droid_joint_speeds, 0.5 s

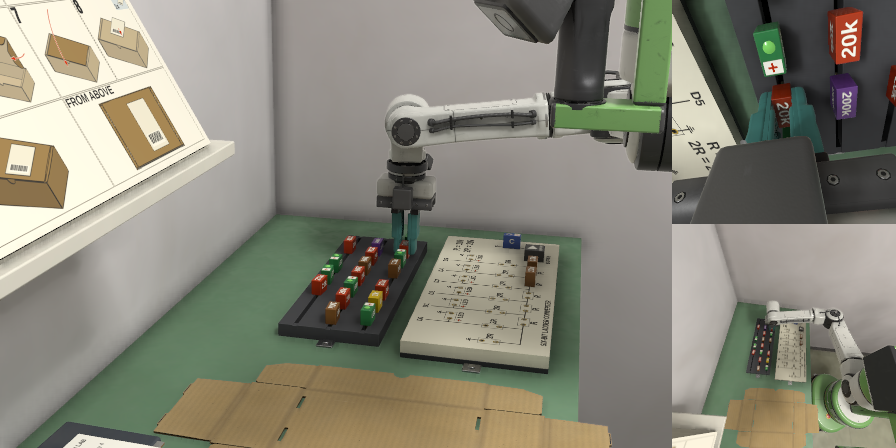R joints 88 82 -97 96 81 -84 -82, 716 -417 14, 0 -1 -100, 100 1 0, 15. Torso joints 370. Base. Camera 439 1061 530, 25 -92 -30, -96 -26 0

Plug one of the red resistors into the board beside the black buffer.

[0.05, 0.11, 0.08, 0.09, 0.11, -0.08, 0.13, 1.00, -0.003, 0.000, 0.000, 0.000]
